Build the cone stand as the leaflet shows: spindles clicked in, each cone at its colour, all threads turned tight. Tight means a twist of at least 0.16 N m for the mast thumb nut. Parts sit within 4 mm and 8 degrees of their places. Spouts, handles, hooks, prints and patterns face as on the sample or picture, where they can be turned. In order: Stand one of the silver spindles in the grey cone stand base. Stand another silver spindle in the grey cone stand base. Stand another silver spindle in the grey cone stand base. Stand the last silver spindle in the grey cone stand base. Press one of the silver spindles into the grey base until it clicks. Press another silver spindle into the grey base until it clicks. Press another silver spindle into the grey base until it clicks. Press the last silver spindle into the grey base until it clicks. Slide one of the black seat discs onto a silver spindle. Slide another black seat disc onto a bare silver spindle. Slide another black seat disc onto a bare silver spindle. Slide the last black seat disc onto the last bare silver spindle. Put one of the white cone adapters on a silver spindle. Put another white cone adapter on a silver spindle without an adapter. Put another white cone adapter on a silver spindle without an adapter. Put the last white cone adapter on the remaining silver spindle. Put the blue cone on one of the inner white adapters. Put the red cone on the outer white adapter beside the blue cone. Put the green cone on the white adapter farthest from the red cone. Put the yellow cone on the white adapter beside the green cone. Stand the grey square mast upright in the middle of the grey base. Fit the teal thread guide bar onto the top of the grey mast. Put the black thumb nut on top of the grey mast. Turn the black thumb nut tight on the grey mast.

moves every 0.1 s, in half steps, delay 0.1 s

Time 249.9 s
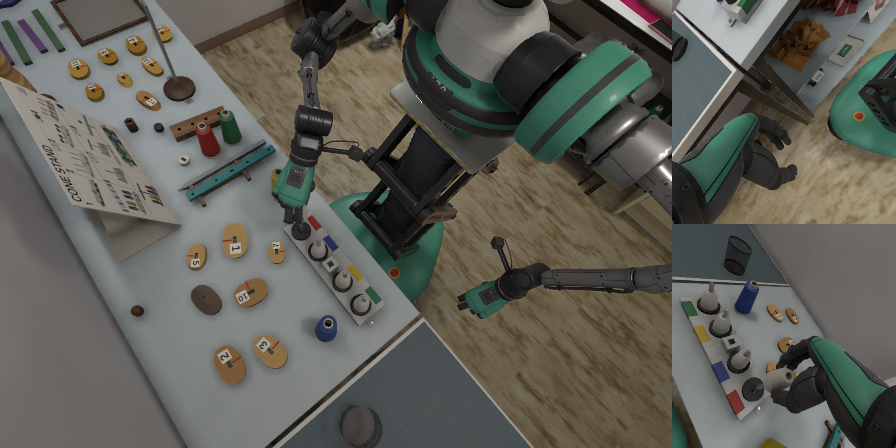C566 R490697345500600500464500407026t515525625i524567625m506566625r490543556l478542551e495670450 L611746308531594514586466538030t515476624i524431625m507431626r490460566l478461559e649616292

hold
R500500500
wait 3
R500510502
R501524504
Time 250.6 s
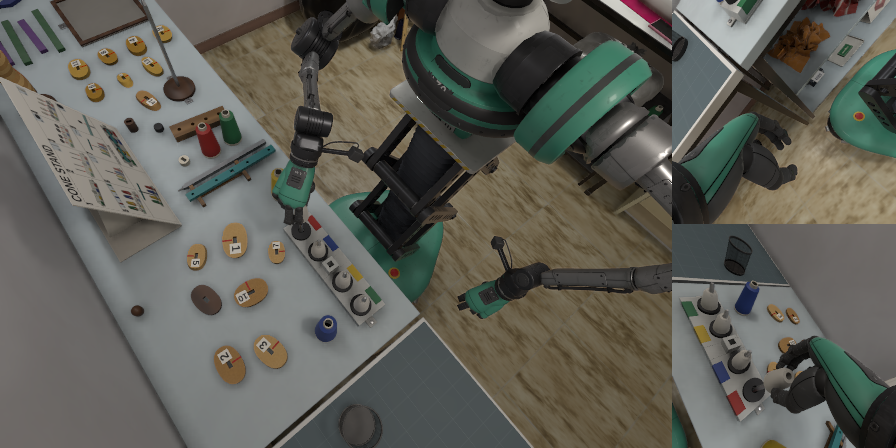C566 R490697345500600500464500407026t515525625i524567625m506566625r490543556l478542551e495671450 L611746308531594514586466538030t515476624i524431625m507431626r490460566l478461559e649616292

R500538502
R498546500
R500556500
R500566500
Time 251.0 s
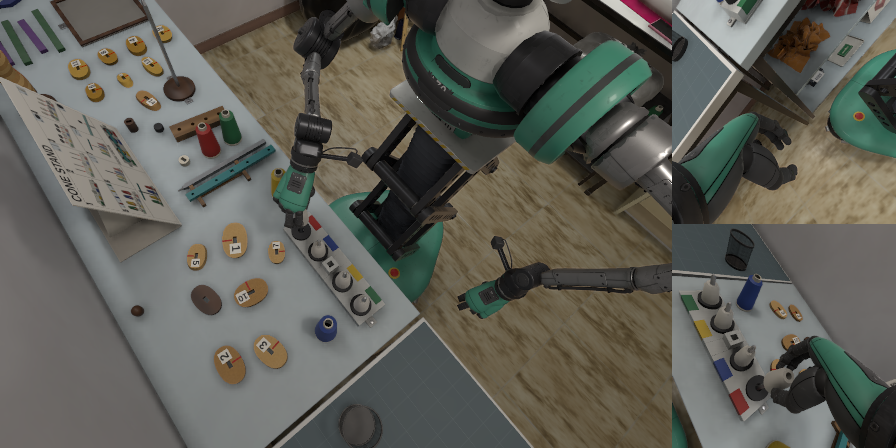C566 R490705346500600500463500407026t515525625i524567625m506566625r490543556l478542551e498672452 L611746308531594514586466538030t515476624i524431625m507431626r490460566l478461559e649616292

R500562500
R500550500t500514497i498492498m501494498
R500534500
R500522500
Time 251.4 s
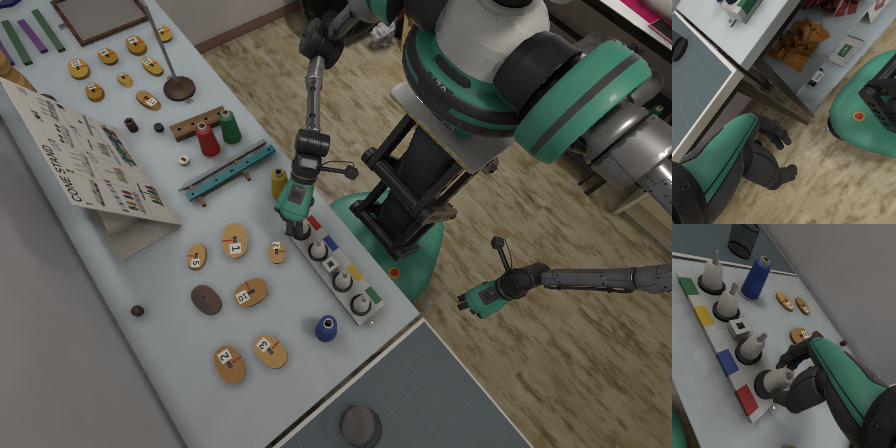C566 R490717346500600500464500407026t515525625i524566625m506566625r490543556l478542551e500673453 L611746308531594514586466538030t515476624i524431625m507431626r490460566l478461559e649616292

R500512500
hold
hold
hold
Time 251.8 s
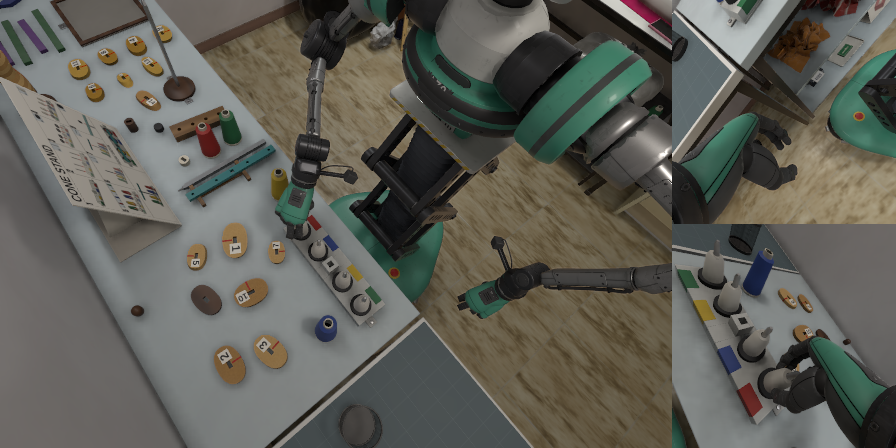C566 R490719346500600500464500407026t514525625i523566625m507566625r490543556l478542551e501673453 L611746308531594514586466538030t515476624i524431625m507431626r490460566l478461559e649616292

R500498500t501507498i500496499m500497499
R500496500t500501500i500499500m500499500
Rt500499500i500501500m500501500
R500492500t500499500i500502500m500502500
